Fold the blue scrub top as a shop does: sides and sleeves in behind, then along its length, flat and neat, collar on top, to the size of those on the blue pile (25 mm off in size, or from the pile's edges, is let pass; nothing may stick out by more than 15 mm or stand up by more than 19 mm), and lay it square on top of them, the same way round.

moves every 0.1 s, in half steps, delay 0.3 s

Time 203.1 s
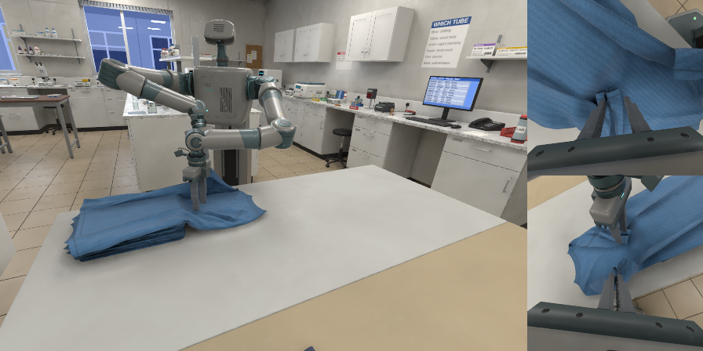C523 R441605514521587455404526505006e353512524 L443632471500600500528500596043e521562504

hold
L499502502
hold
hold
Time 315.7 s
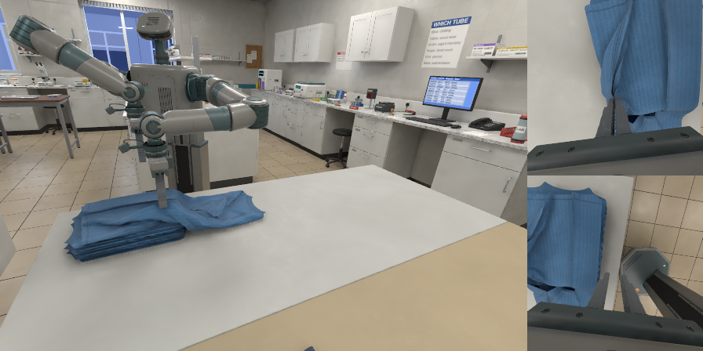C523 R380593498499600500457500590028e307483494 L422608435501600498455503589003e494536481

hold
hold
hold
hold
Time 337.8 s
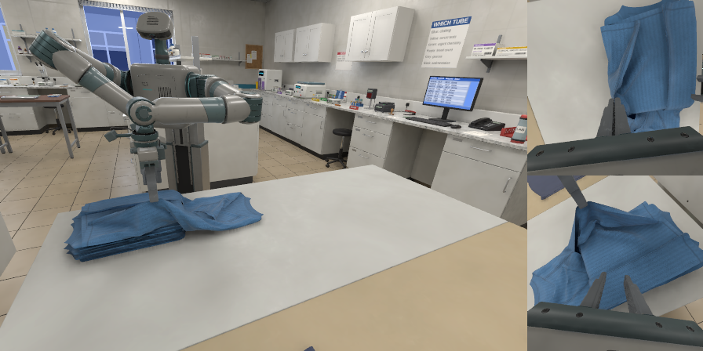C523 R399609472520584450403526504042e324498488 L421599424500600500457500590002e488532477

R524522465476468510500e497556491
R525522464479470510500e491560492
R525522464482474509500e488564492
R523520462484478509500e487566494
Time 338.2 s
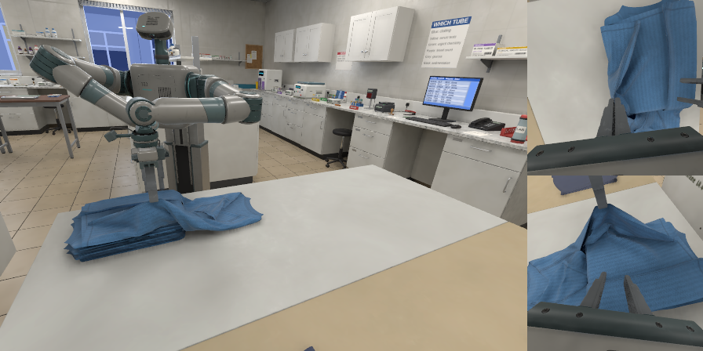C523 R404613465525579444403518483042e323508486 L421599424500600500457500590002e488532477

R522518464484482509500
R521518466487484508500
R521518469488486507500e508538498
R519516469490488508500e501546498
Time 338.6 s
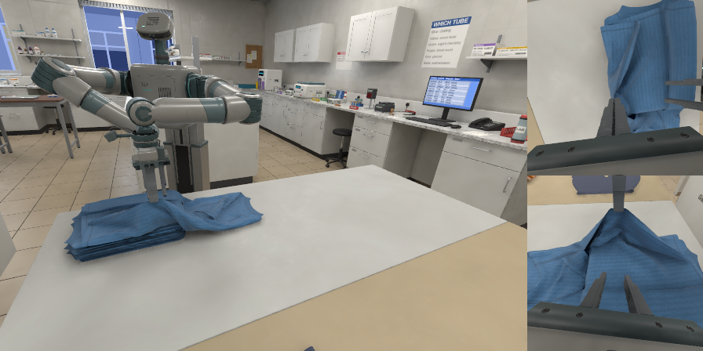C523 R408617459529575440406510467042e322517485 L421599424500600500457500590002e488532477

R515516474491490506500
R513512477494492505500
R508508484495494504500
hold
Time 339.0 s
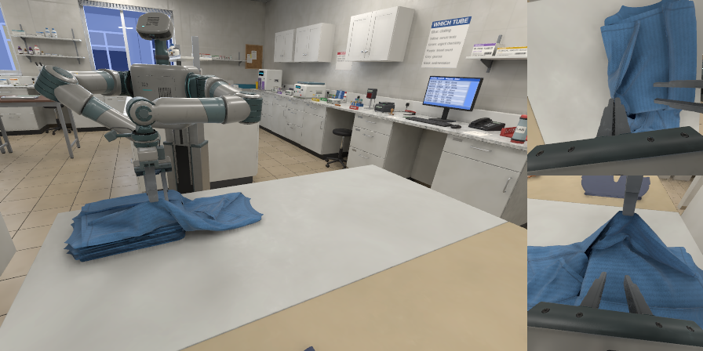C523 R411620453530572438409503459042e323523485 L421599424500600500457500590002e488532477

hold
hold
hold
R501498498
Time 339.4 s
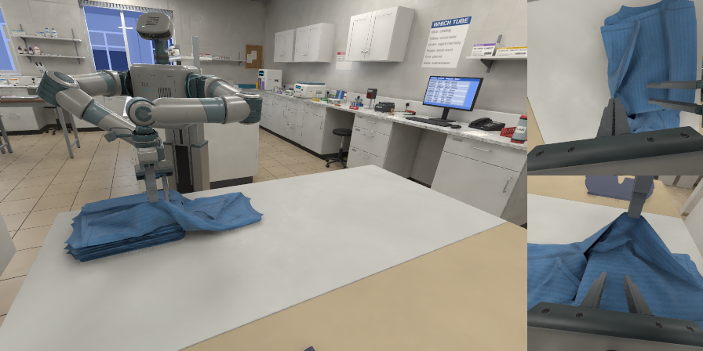C523 R413622451531571437410500456042e324524485 L421599424500600500457500590002e488532477

R504498493
R506496487
R510496482
R510496478e503508499
R511498476
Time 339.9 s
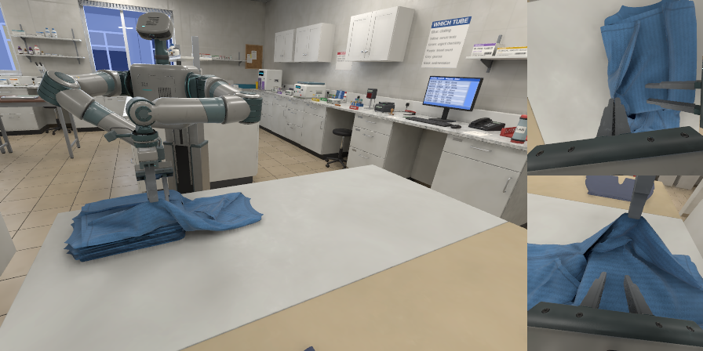C523 R413622449531571437410500456042e324524485 L421599424500600500457500590002e488532477

R511498473498502499500
R513498470e497532501
R516498470
R514498469
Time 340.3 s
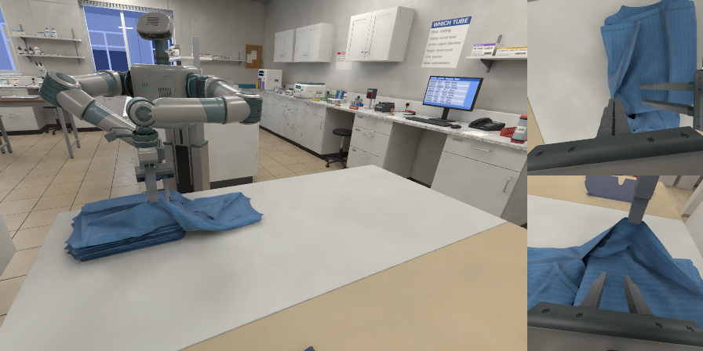C523 R415622445530571437410500457042e325525485 L421599424500600500457500590002e488532477

R514498469
R514498469
R514498469
R514496469
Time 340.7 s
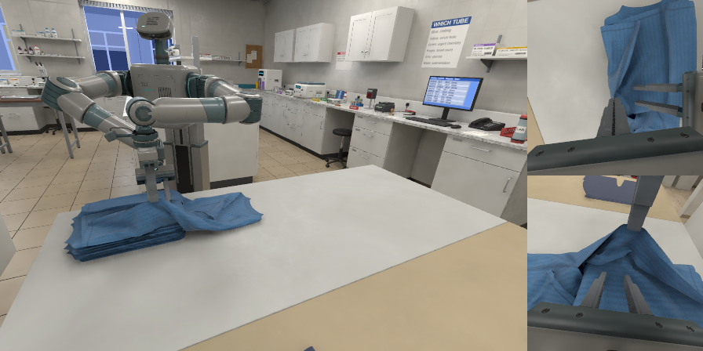C523 R418622440530571436410500457042e325528485 L421599424500600500457500590002e488532477

R515496471
R514496473
R511496476
R510496478
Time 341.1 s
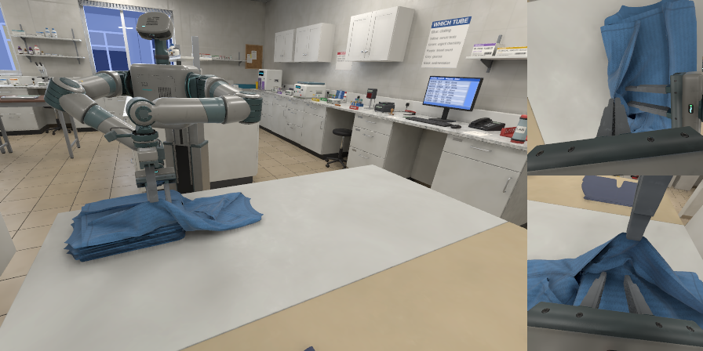C523 R420622435530571436410500457042e328529485 L421599424500600500457500590002e488532477

R510498482
R506498485e502520501
R504498491
hold
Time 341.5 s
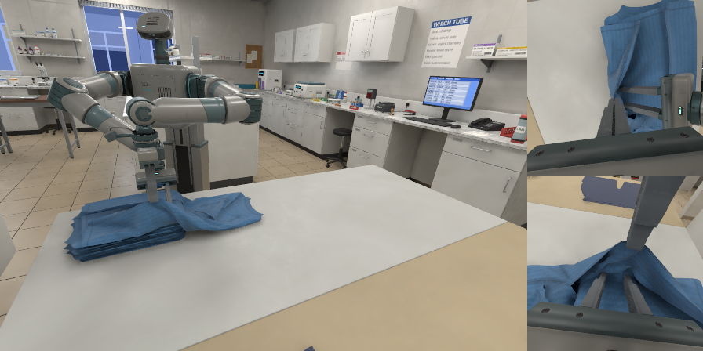C523 R423622430530571436410500457042e331529485 L421599424500600500457500590002e488532477

hold
hold
hold
hold
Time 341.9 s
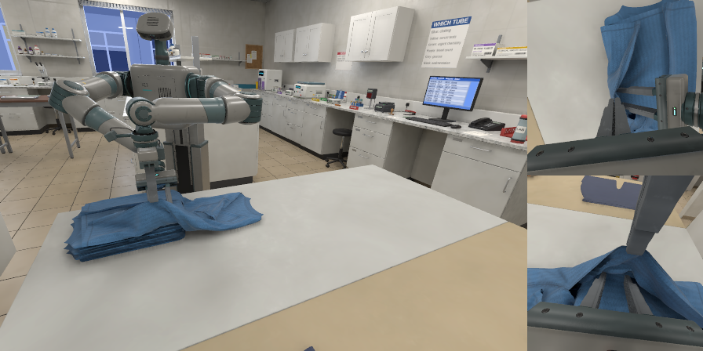C523 R423622429530571436410500457042e330531485 L421599424500600500457500590002e488532477

R498500503
R498502503
R498506503
R499508502
R499508502
R499508502
R498506503
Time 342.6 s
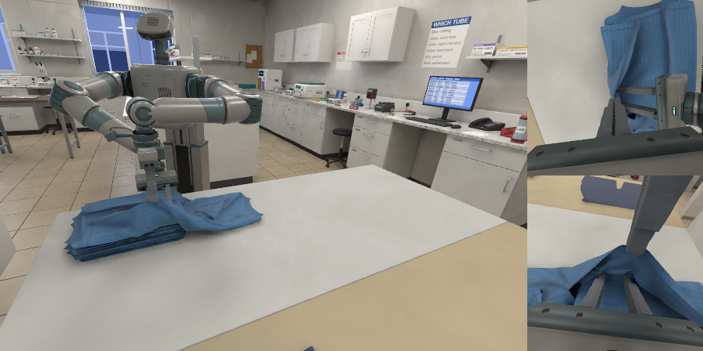C523 R423622429530571436410500457042e330532485 L421599424500600500457500590002e488532477

R498506503
R499498502
hold
hold
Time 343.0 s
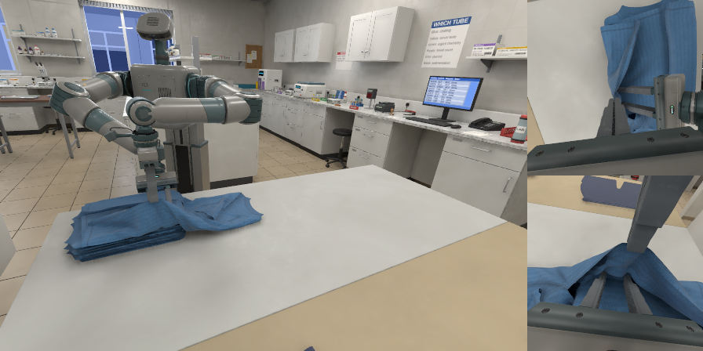C523 R423623428530570436410500457042e330533485 L421599424500600500457500590002e488532477

hold
R498498503
hold
L499496502
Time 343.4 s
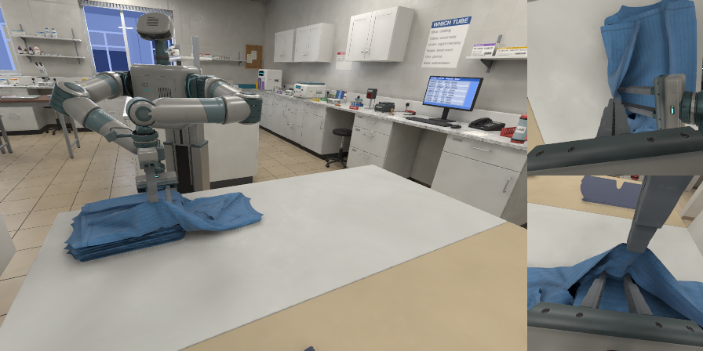C523 R423623428530571436410500457042e331532485 L421599424500600500457500590002e488533477

L500492500
L501488498
L502486497
L502484497
L502484497
L502484497
